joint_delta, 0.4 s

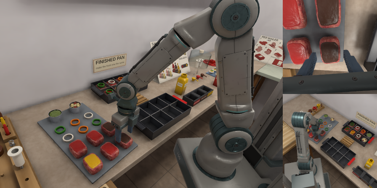R joints 14 15 -8 129 4 35 22, 406 -128 64, 0 0 -100, -72 -69 0, 61. Torso joints 503. Base. Camera 473 369 578, -19 -83 -53, -98 15 12

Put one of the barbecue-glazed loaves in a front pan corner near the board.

R505529504509508463488497 B500500500
